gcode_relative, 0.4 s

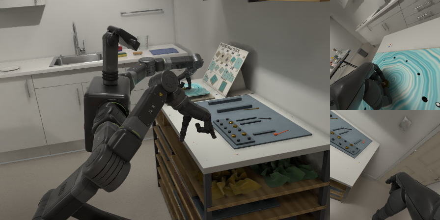R 340 -338 186, 0 0 -100, 100 0 0, 65, tips 15 -9 124, 15 99 126, 7 44 74, -10 40 66, -21 39 60. L 425 648 38, 0 0 -100, 80 -61 0, 13, tips 17 -27 106, 17 -66 108, 7 -44 74, -10 -40 66, -21 -39 59. Base. Camera 181 -1267 645, 5 93 -36, 99 -9 -7

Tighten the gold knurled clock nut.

T1 G91 G1 X0.0 Y0.0 Z0.0 A0.0 B0.0 C0.0 S64.6
T2 G91 G1 X0.0 Y0.0 Z0.0 A0.0 B0.0 C0.0 S0.0
T2 M100 (thumb) 0.0 -6.8 -2.8
T2 M100 (index) 1.6 7.6 -3.4
T2 M100 (middle) 0.0 0.0 -3.1
T2 M100 (ring) 0.0 0.1 -2.6
T2 M100 (little) 0.8 0.0 -3.0
